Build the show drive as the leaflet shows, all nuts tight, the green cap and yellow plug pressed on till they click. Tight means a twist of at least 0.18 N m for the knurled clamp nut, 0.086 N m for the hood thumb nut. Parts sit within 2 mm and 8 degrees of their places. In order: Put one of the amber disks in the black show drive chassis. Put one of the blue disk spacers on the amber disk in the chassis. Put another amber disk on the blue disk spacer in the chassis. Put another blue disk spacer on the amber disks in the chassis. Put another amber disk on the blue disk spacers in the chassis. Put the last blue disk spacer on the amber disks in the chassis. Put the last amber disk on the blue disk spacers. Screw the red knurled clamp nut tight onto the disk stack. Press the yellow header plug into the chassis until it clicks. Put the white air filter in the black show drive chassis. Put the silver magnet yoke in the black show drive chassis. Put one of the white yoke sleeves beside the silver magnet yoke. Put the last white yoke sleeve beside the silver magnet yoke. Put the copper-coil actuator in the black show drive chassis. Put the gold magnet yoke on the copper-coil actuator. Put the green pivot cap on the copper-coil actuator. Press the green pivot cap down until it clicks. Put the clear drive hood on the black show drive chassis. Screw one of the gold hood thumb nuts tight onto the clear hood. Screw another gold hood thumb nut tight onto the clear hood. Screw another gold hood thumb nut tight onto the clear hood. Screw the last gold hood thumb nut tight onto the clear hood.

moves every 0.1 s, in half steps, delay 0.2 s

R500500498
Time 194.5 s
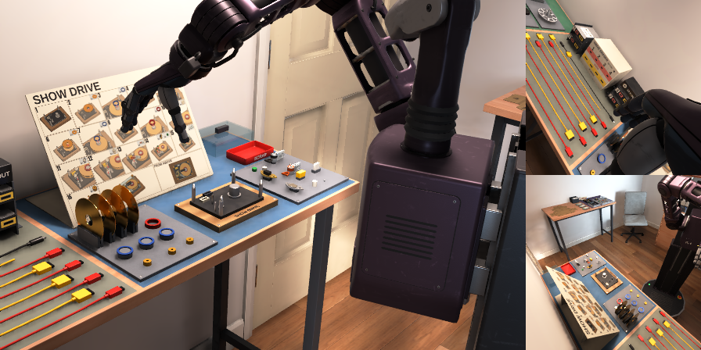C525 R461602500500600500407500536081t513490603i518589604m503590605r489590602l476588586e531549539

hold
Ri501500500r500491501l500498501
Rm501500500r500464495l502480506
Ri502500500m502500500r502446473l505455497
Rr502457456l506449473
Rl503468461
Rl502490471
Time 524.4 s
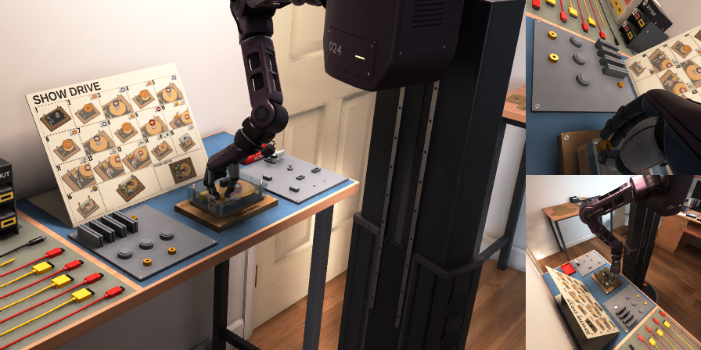C525 R485673593500600500400501493009t511528604i520549605m505550606r491535549l482535544e498575632

Rt502504499i500498499m500498499
R498500498t499500500i500500499m500501500r500500501
Rt500498500i500502500m500503500
Rt500496500i500504500m500505500
Rt501494499i500508500m500506500r500500502l500500501
Rt502495500r500499504l500499503
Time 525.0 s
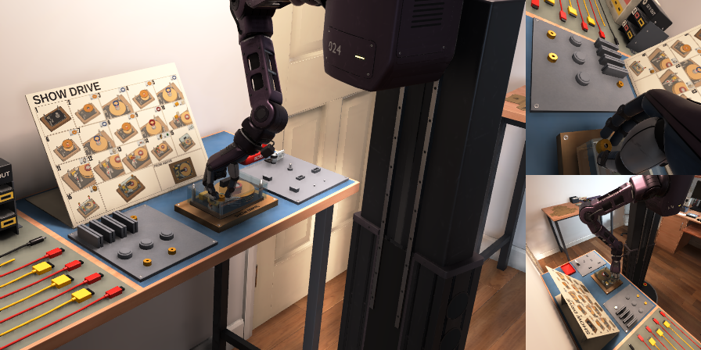C525 R485673593500600500400500493013t510526605i520550605m505552605r491535549l482535544e498575632

Rt502498500i499504500
Rr500499504l500500502
R500496496l500500501
R500490496l500500501
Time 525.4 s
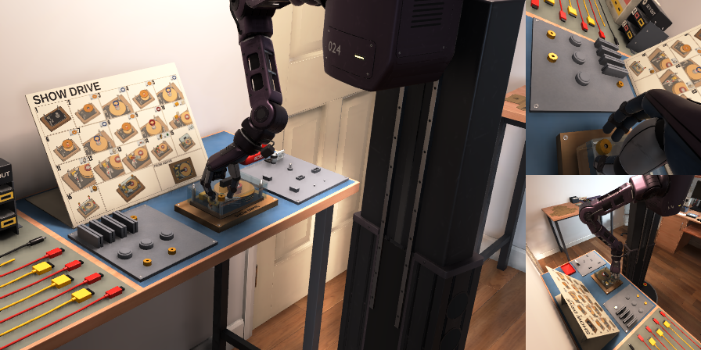C525 R485674593500600500400500493023t512521604i520557605m505557605r491534553l482534547e498575632

R500486498500496500500r500500501l500500501
R500484498500488500500r500500501
R504488498500460500500l501500501
R506496500498424500500
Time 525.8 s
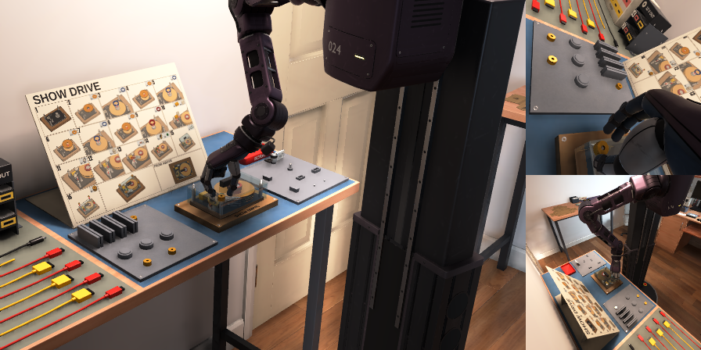C525 R485672593500600500400500491023t513522604i519557605m505557605r491534555l481534548e497574633

R508500504498398500500
R508500508500390500500
R504500512500394500500l500499501
R500500512500402500500
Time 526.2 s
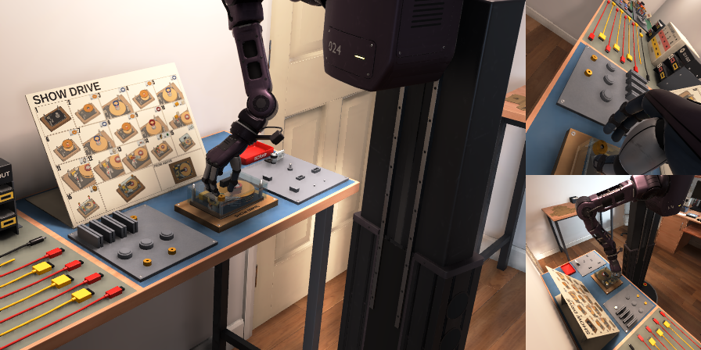C525 R486671594500600499425499433023t513522604i519557605m505557605r491534555l482534549e490565632

R498500512502410500500
R494498510502418500500
R490498508500422500500
R492498506500424498500
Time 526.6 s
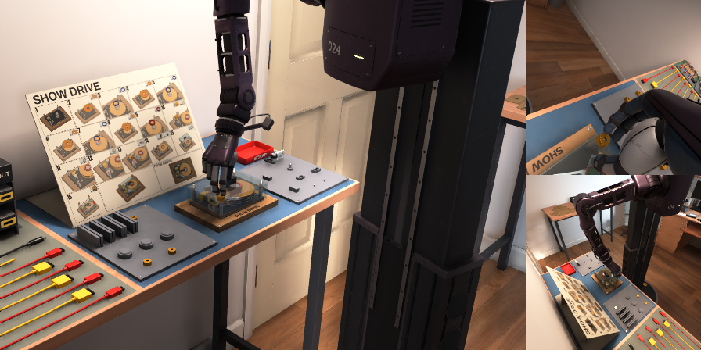C525 R485671597499600500480500402023t513522604i519557605m505557605r491534556l482533550e485562630

R492498500500422498500
R490498496500420498500e484510488
R492502496502432500500e482510486
R496506498502462500500e492512492
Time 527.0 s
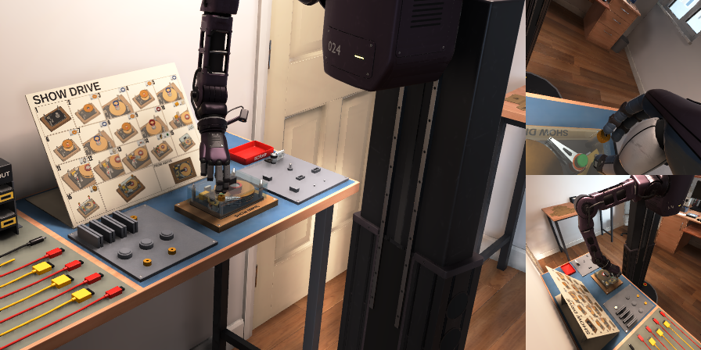C525 R483671597500600499526499404023t513522604i519557605m505557605r491534556l482533550e483562629

R498510498
R504514498500498498500
R500512498
R500516500502504500500i501500501
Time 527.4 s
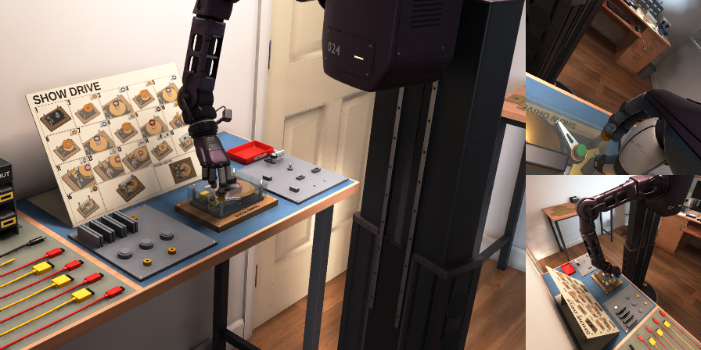C525 R482672597500600499548499412022t513522604i519557605m505556605r491534556l482533550e482565627

R502518500502520502500
R506518502500544502500m500502501
R508518504500562502500i501503502m500503502
R510516506502570502500i501505502m500504502
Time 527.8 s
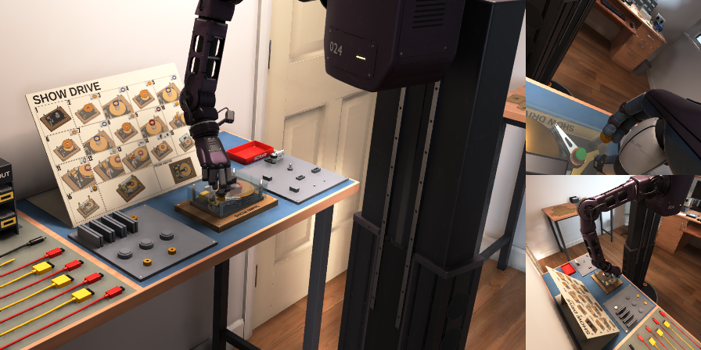C525 R483672597501600499536498407019t513522604i520553604m505554604r491534556l482533550e482565628

R512516504506572500500i501507502m501505502
R514516504506572500500i501509502
R514516502504570500500i501510503
R516516500504570498500i501512503m500503503
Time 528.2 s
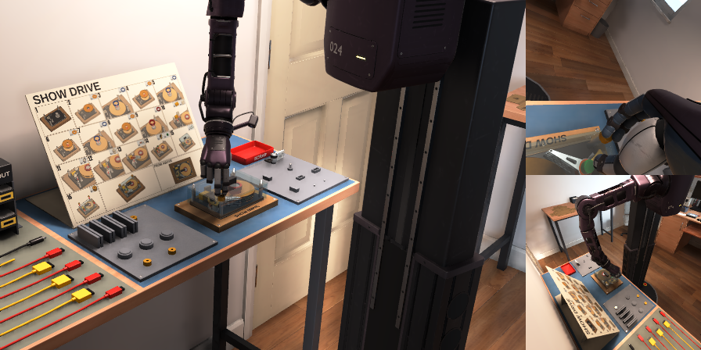C525 R485672597500600498494498400019t513522604i520551604m505556604r492534556l482533550e485564630

R516516496504572498500i501513503e528520510
R516516496504572496500i501514503m500502503e528524508
R514516494504572496500i502515503e532528508
R514518492504572496500i502516503m500500503e534530508
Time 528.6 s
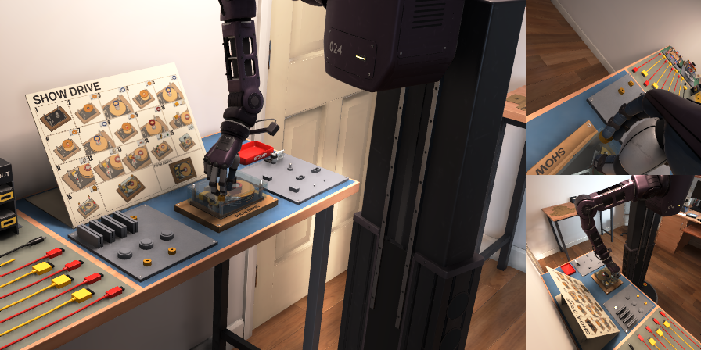C525 R487672597498600498448497415021t513522604i519551604m505559604r492534556l482533550e489565632

R514518492504572496500i502517503
R512518490502570494500i503517503m500499503
R512518490502570494500i503517503m500498503
R510520488502572494500i503516502m500496503
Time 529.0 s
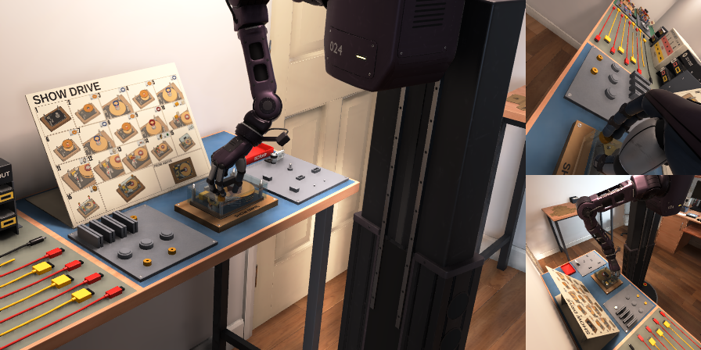C525 R488672595497600499414497450023t513522604i519554605m505561605r492534556l482533550e494568633

R508520490502560494500i503517502m500495502
R506520494502534492500m499494502
Ri501506500m499493501
R510520500500502492500i499490499m500494502
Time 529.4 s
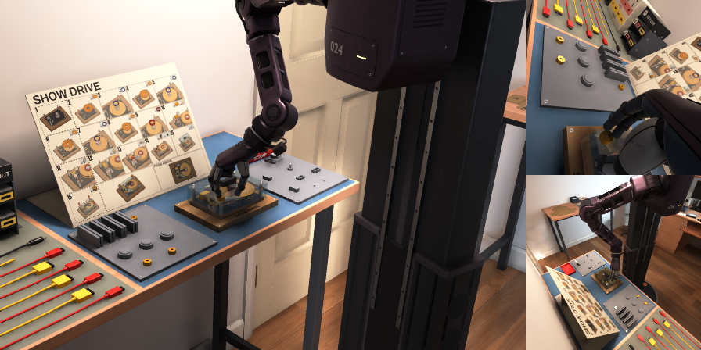C525 R489672593497600500401497490030t513522604i521567607m506561606r492534556l482533550e500574633

Ri498487498m500494502
Rm500495502
hold
R514512500
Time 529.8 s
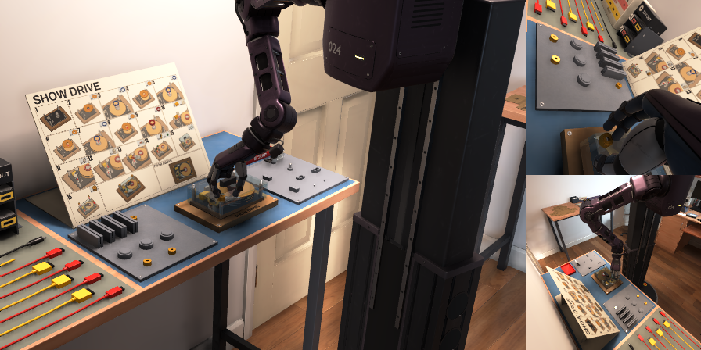C525 R488672593497600500400497492024t513522604i520558606m505558605r491534556l482533550e501575633

R514504500i500499500
R512498500500494494500m500494501
R510492502500482494500
R504494508500448496500m500493498
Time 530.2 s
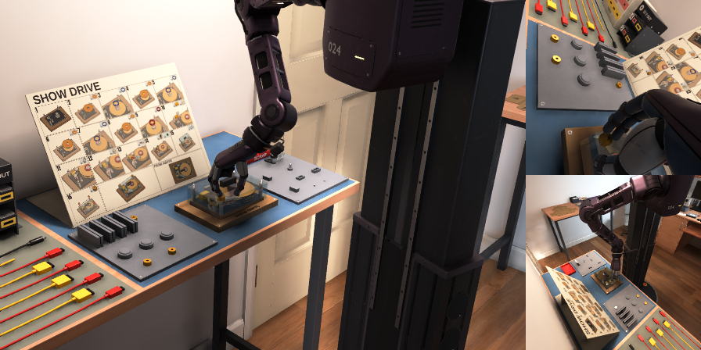C525 R489671593498600500400498492024t513522605i520557605m505559608r492534556l482533550e500575633

R494496512500410498500m500500498
R490500514500388498500m500503499
R488500514500382498500m500504499
R488500512502390498500
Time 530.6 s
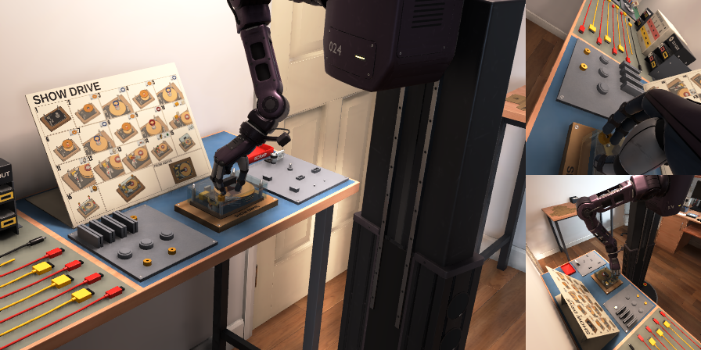C525 R489671595499600499419499442021t513522604i520557605m505554606r491534556l482533550e492566633

R488500508502400500500
R488502504502422500500m500501500
R494504502500454500500
R500508498
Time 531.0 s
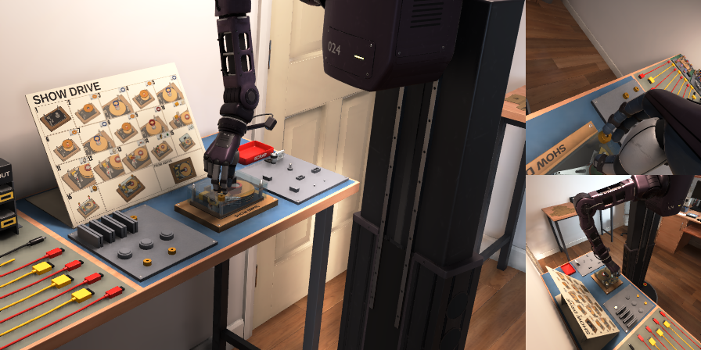C525 R486671598500600500469500405022t513522604i520557605m505556605r491534556l482533550e487562631

R502512496
R502514496500502500500
R502516498502504500500e504516498
R504518498502516500500i500502501
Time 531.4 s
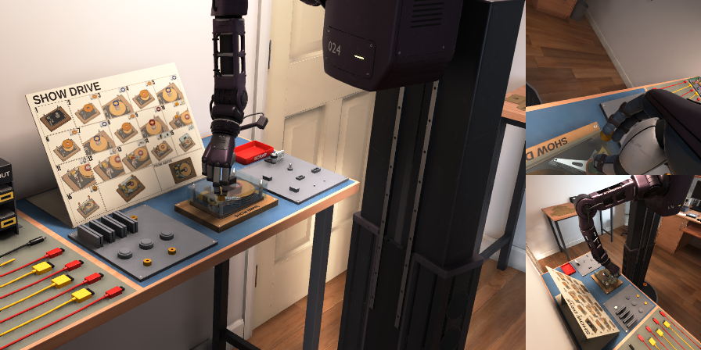C525 R486672598500600499481499402022t513522604i520556605m505556605r491534556l482533550e486563631

R506518498502536500500
R510518498502552498500i500504502m500503502
R512516498502560498500i500506502m501504502
R512516498504562498500i501508503
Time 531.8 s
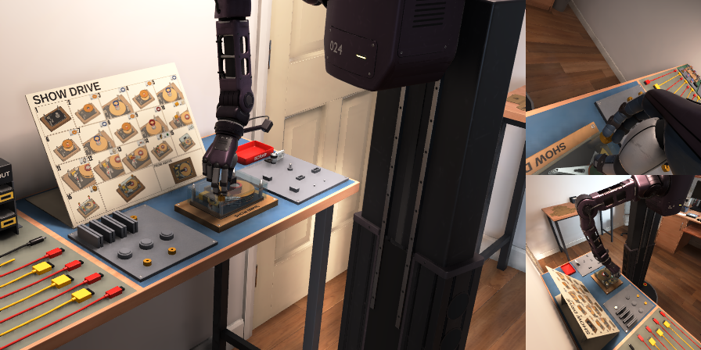C525 R486672597499600498465498406019t513522604i520552604m505554604r491534556l482533550e487564631

R514516496504562498500i501510503m501504503
R514516494504562498500i501511503
R514516492502562496500i502513503e526532504
R512516490502562496500i502514503m500502503e526534502
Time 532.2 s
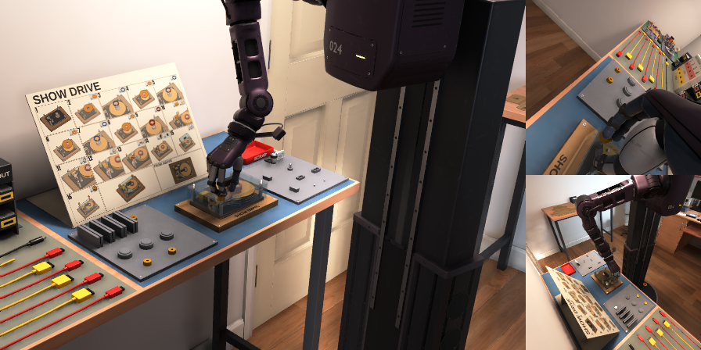C525 R487672596498600499430498429020t513522604i519551604m505557604r491534556l482533550e491566632

R512518490502562496500i502515503
R510518488502562496500i502515503m500500503
R510518488502562494500i503516503m500499503
R508518490502552494500i503516503
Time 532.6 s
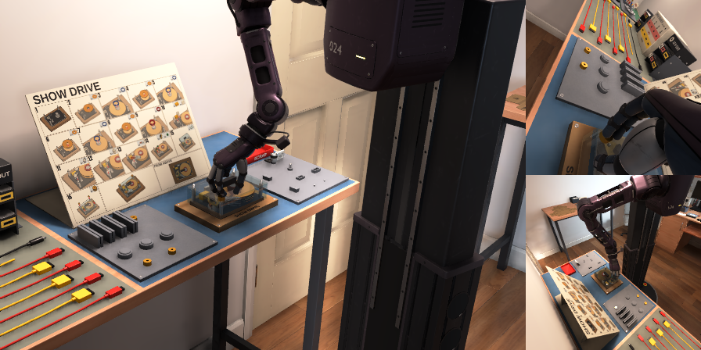C525 R489672595497600499407497464022t513522604i519552604m505560604r492534556l482533550e495570633

R506518494502532494500i503516503m500497503
Ri503515502m500496502
R504520498m500494502
Rm500493501
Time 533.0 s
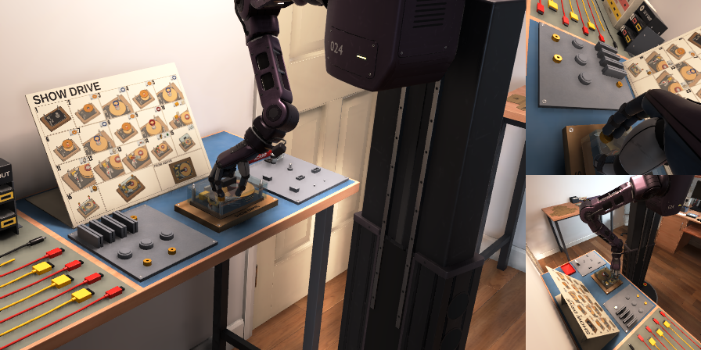C525 R489672593497600500400497492025t513522604i520557606m505562606r491534556l482533550e499575633

hold
R506508500m501493501
R506492498i502511500
R508474498i499497499m500492500
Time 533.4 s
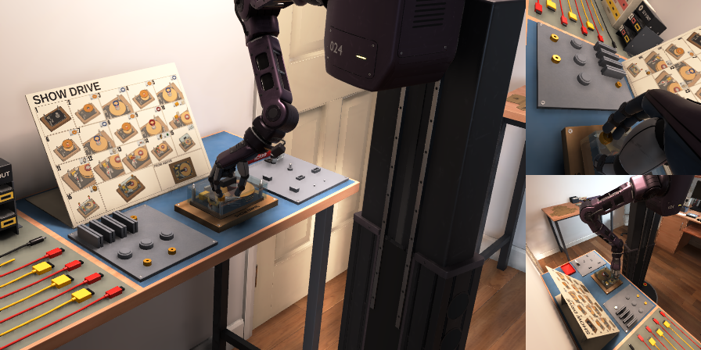C525 R489672593497600500400497493026t513522604i521561607m505560606r492534556l482533550e499575633

R506460498500500496500i498490498m500496498
R504466496i498490499m500502498
Ri499493499m500504499
R498498498
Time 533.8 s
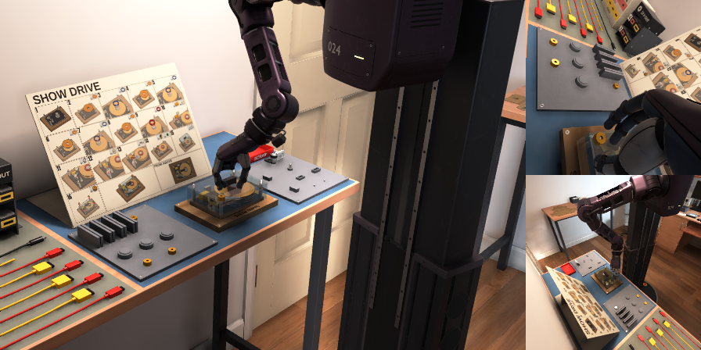C525 R490666593500600500400500493023t513522604i521561606m506553606r491534556l482533550e496571633

hold
hold
hold
hold
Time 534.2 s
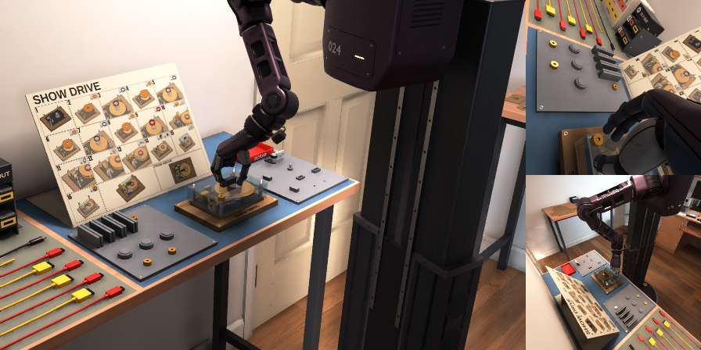C525 R490666593500600500400500493022t513522604i520557605m506557606r491534556l482533550e495569633

R500500496
R496498494500498502500
R490496490498494506500
R482496486498490512500
R476494480496486514500
R470492474494480518500e492504496
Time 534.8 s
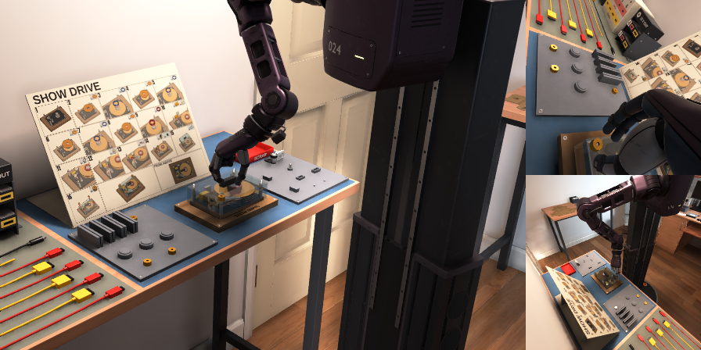C525 R488665592496600499401496489022t513522604i520557605m506557606r492534556l482533550e495570633

R466488468494476522500e488504494
R464484464494474526500e492506494
R462480460492470530500e492506494
R464476454492466534500e492508494
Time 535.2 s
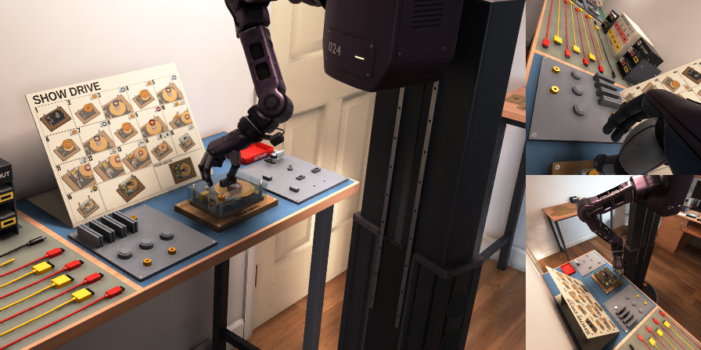C525 R482663587484599494404483476022t513522604i520557605m506557606r491534556l482533550e494570632

R464470448492460538500e492508494
R468466442490456540500e490508492
R474464438490452542500e490508492
R482460436490450544500e486508490
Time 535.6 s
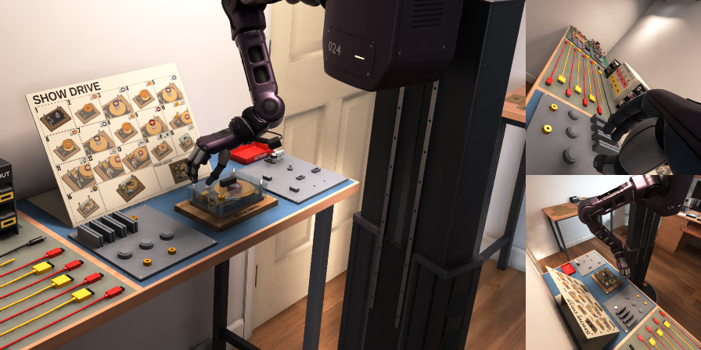C525 R474657578464591482420460456022t513522604i520557605m506557606r492534556l482533550e492572631

R494458436490446546500e486508490
R504456436490442550500e486508490
R518460440490440552500e486510488
R530462444490436552500e484508488
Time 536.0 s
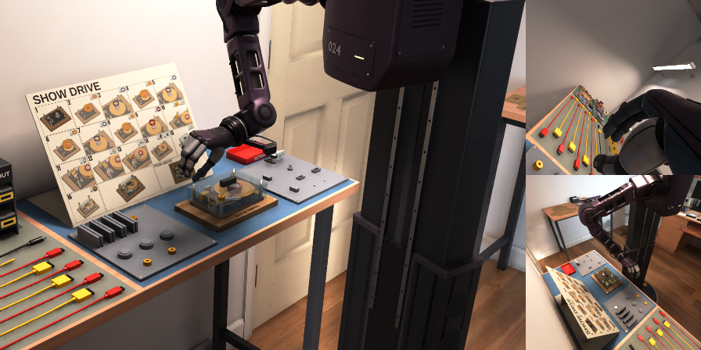C525 R470648563446573457463434435022t513522604i520557605m506557606r492534556l482533550e489574629

R542468452492432552500e484506488
R552476460494428554500e480504486
R560486472496426556500e480504486
R566498488496424556500e480504486
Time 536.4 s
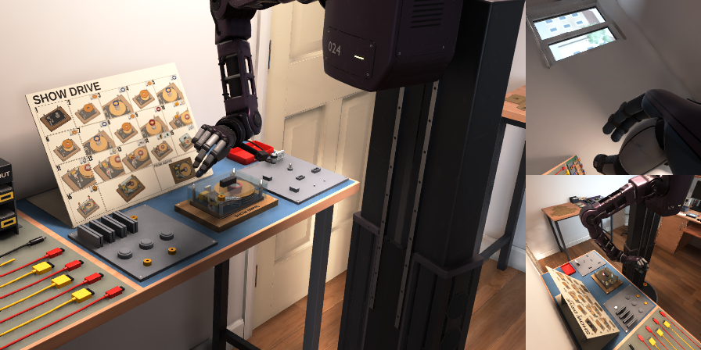C525 R477641553448552432513426434022t513522604i520557605m506557606r491534556l482533550e487575627

R572508504496422554500e480502486
R574514514496418550500e478502484
R574516522496416546500e478500484
R570516528496416542500e476500482
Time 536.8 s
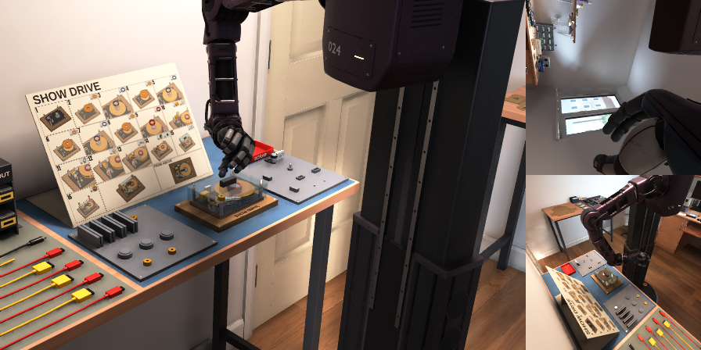C525 R491640552474534410569441458022t513522604i520557605m506557606r491534556l482533550e483576624

R564516532494416538500e476498482
R554520540496416536500e476500480
R540526550498416536500e476500480
R522534558502418538500e476498480
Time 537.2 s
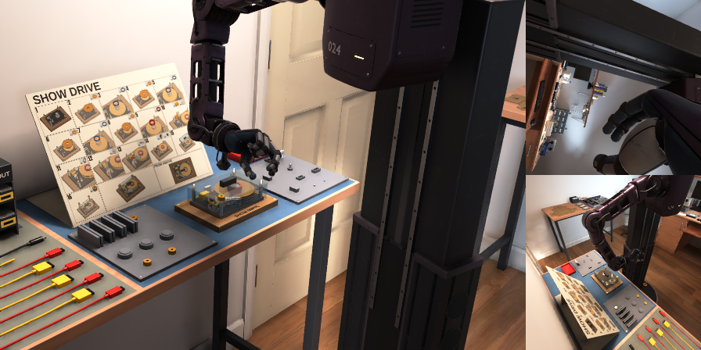C525 R506643558519529406593465509022t513522604i520557605m506557606r491534556l482533550e478576621

R500542562504422542500e476496480
R478546564506424544500e476494480
R456548564508428548500e476492480
R436546558510432550500e478490482
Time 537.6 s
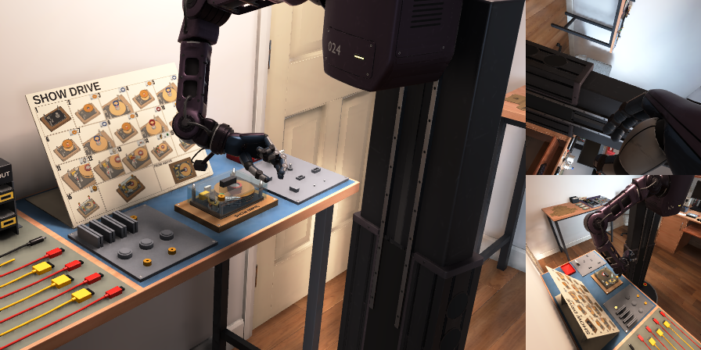C525 R510651571557541429581490558022t513522604i520557605m506557606r491534556l482533550e474575617

R420542552512436550500e478488482
R408536544512440552500e480488484
R398528536510446552500e482488486
R392520526510450550500e482484486
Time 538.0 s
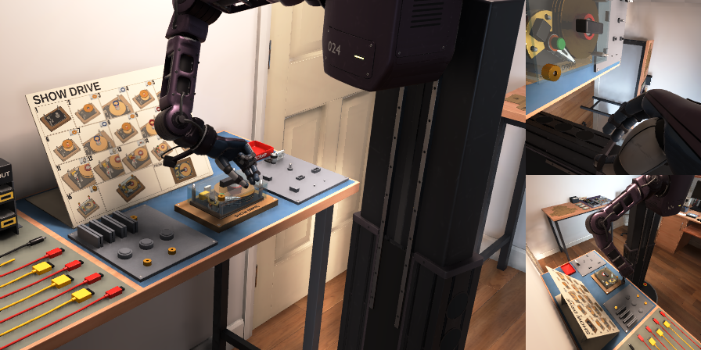C525 R497661584565566461546507588022t513522604i520557605m506557606r492534556l482533550e469573613

R388510518510454550500e484486486
R388502510508458550500e486486488
R392496504506462548500e488484492
R400490498506466542500e490490492
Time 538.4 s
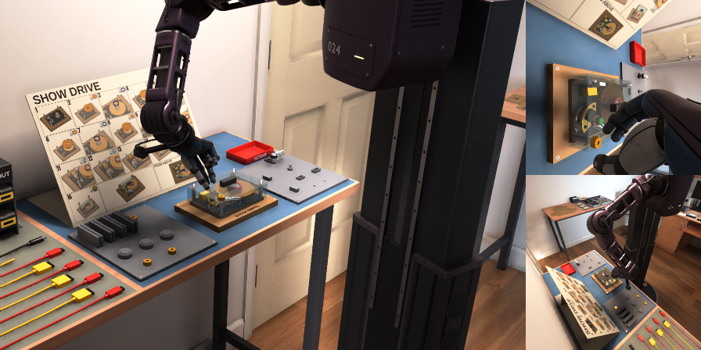C525 R474665590547587485511511599022t513522604i520557605m506557606r492534556l482533550e466571610

R410484492506470538500e490490492
R418482490504474536500e490492490
R428480488502478532500e492488494
R440480488502482528500e494492494
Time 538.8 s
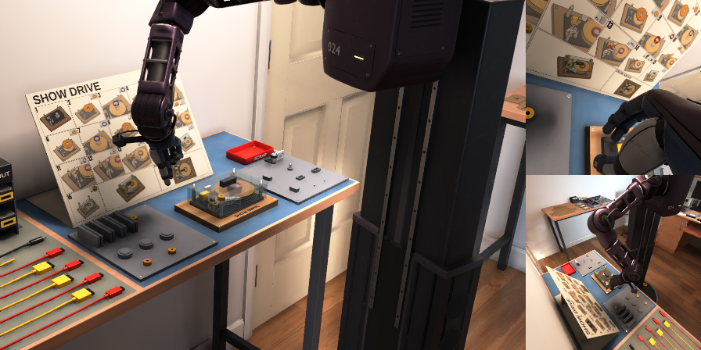C525 R453664591522597496485507599022t513522604i520557605m506557606r491534556l482533550e463568609

R452482490502484522500
R462486492502488518500
R474490494502492512500
R486492494500496508500
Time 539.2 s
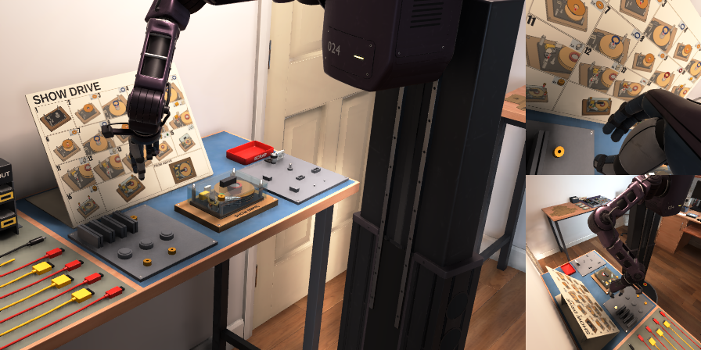C525 R440660589505600499472502596022t513522604i520557605m506557606r491534556l482533550e462566607

hold
hold
hold
hold
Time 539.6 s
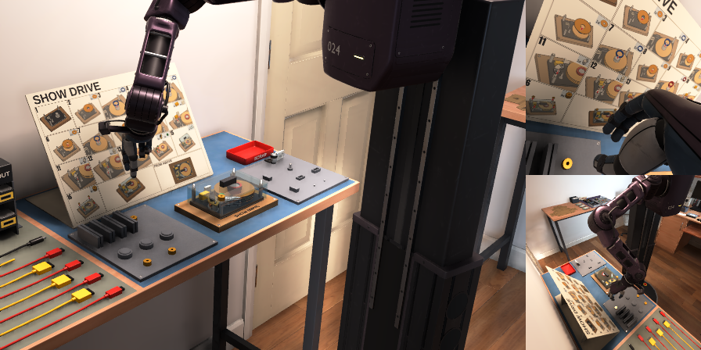C525 R437659588500600499469501595022t513522604i520557605m506557606r491534556l482533550e462566607

hold
R504500500
hold
R504500500
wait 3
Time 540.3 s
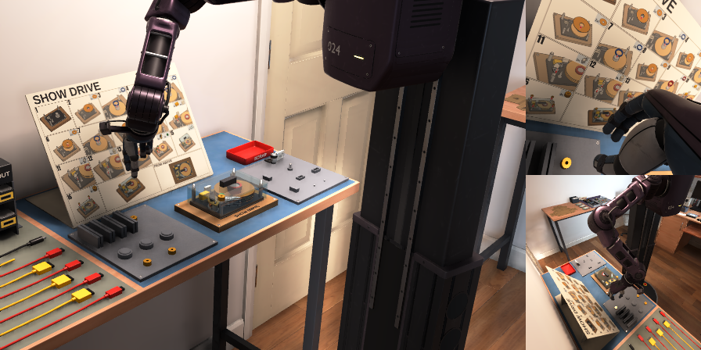C525 R437659588500600499469501595022t513522604i520557605m506557606r491534556l482533550e462566608

R504520498
R506544500
R508564502
R508568502
R508560500
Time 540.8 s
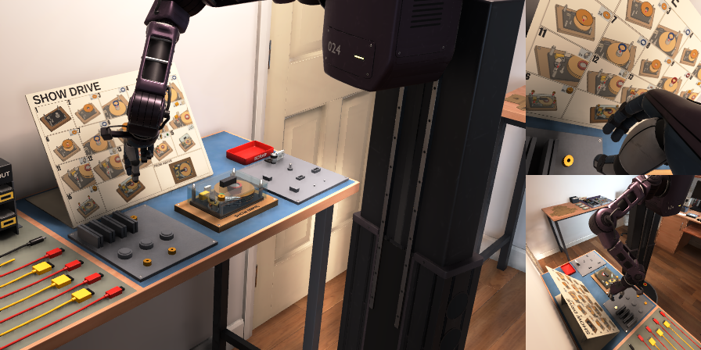C525 R438663589500600499469501595022t513522604i520557605m506557606r491534556l482533550e461568606

R506546498
R504524498
hold
hold
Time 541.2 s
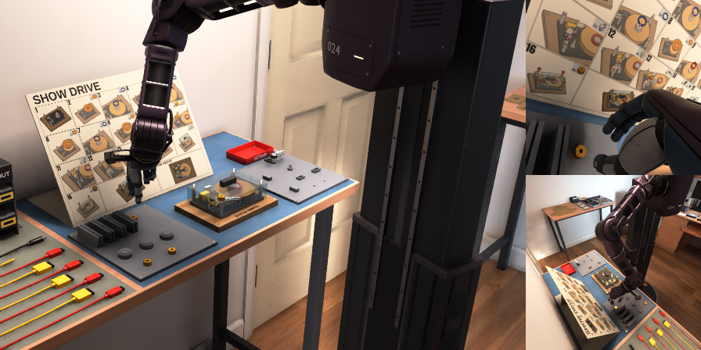C525 R439675589500600499469501595022t513522604i520557605m506557606r492534556l482533550e461576600

hold
hold
R500498498
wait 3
R494518498
R490536496
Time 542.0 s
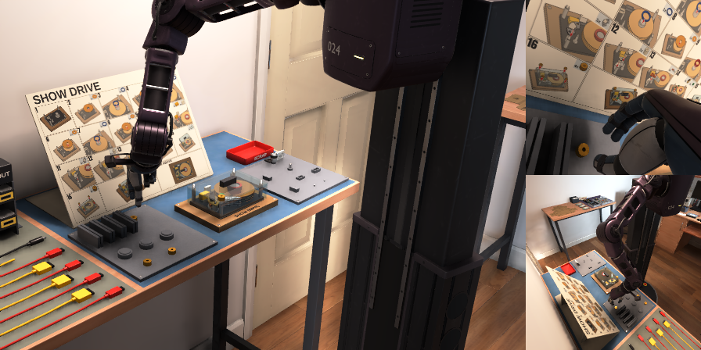C525 R439677589500600499469501595022t513522604i520557605m506557606r492534556l482533550e461576600

R490540494e496528466
R494532496
R498528496
R502524500
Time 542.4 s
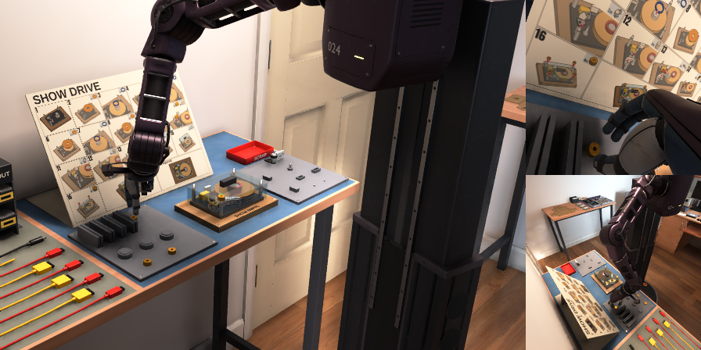C525 R437682588500600499469501595022t513522604i520557605m506557606r491534556l482533550e460580595

R502514500
hold
R502500498
hold
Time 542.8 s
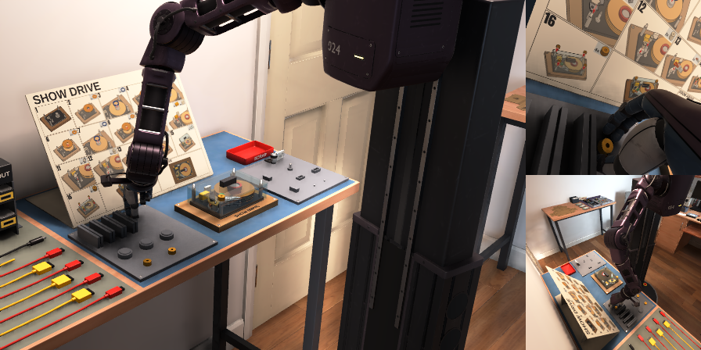C525 R437687588500600499469501595022t513522604i520557605m506557606r491534556l482533550e461584592

hold
Rt500505500i500496500m500494500
hold
Rt500505500i500496500m500494499
Rt500505500i500495500m500494499
Rt499500500m500499500
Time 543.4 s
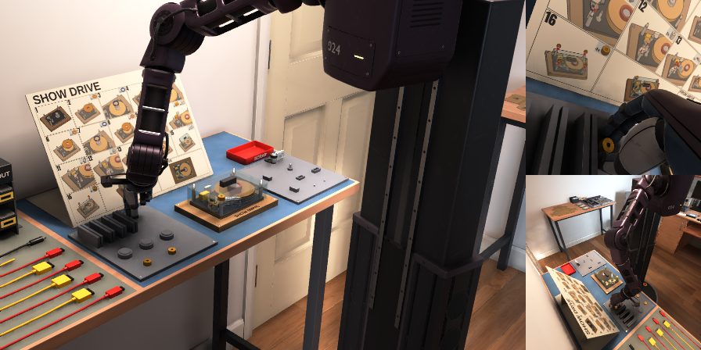C525 R437687588500600499469501595016t513525605i520554605m506552606r492534556l482533550e461584592

Rt500499500i500495500
Ri500495500
Ri500495500
Rt500507499i499499500m499497499
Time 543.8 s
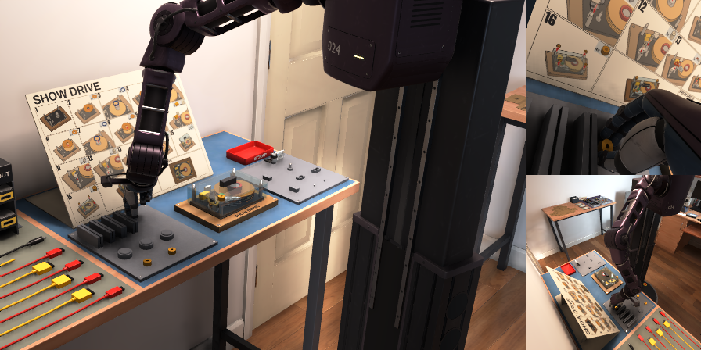C525 R437687588500600499469501595012t512525605i520549605m506551606r492534556l482533550e461584592

Rt501511497i499499498m499495498r500500498l500500498
Rt501509498i499500499m500497499l501500498
Ri499497499m500496499r500500497
Rt501508498i499495499m500495498l501501498
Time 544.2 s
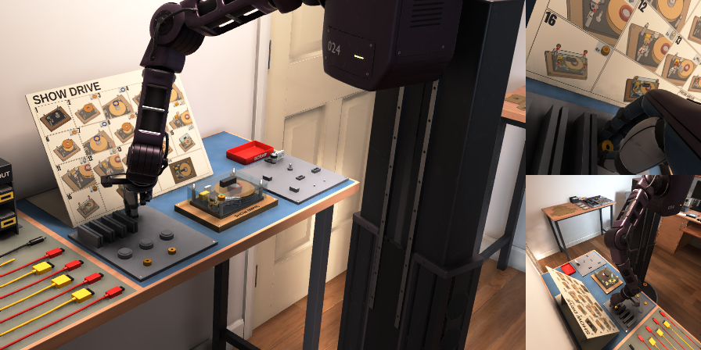C525 R437687588500600499469501595010t512526605i520548606m505550606r492534555l482533549e461584592

Ri499495498r500500498
Rr500500498l500500498
Rt500509497r500500498l500500498
hold
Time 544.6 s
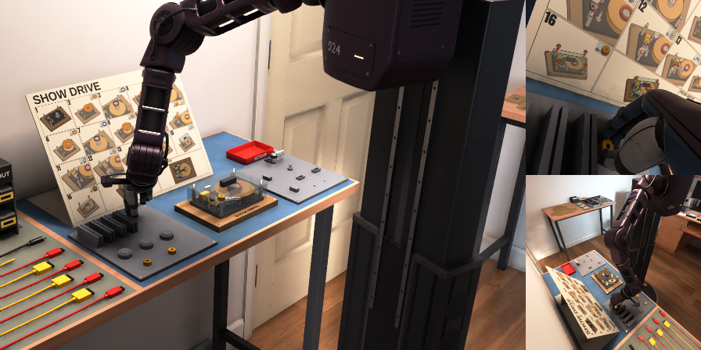C525 R437687588500600499469501595009t513527605i520548606m505550606r492534552l482534547e461584592

Rr500500498l500501498
hold
R502496500
R502484500r500501499l500501499
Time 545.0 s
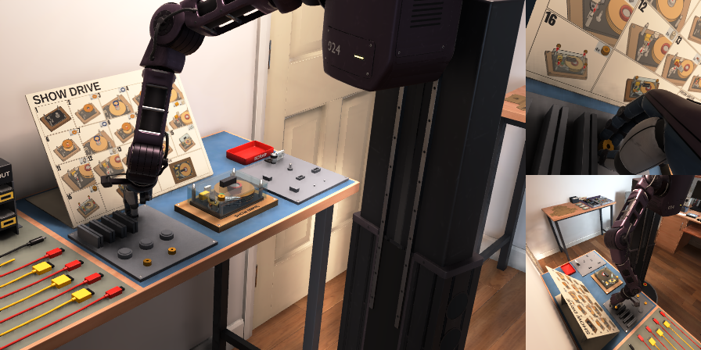C525 R437687588500600499469501595009t513527604i520548605m505550606r492534550l482534544e461584592

R502468500
R504444500
R510430504500504500500
R534438526500516500500r500501499
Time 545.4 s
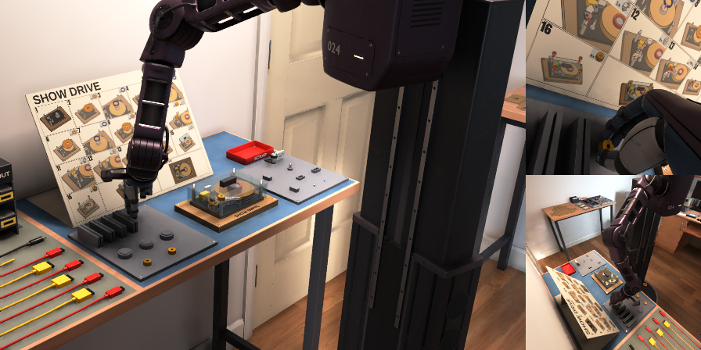C525 R437683588500600499469501595009t513527604i520548605m505550606r492535549l482535543e460582594

R560458548500528500500t500510497m500494497
R580476564500536500500t500511497i499495498
R586486568500540498500t500512496r500501499
R586492568502540498500t500510497
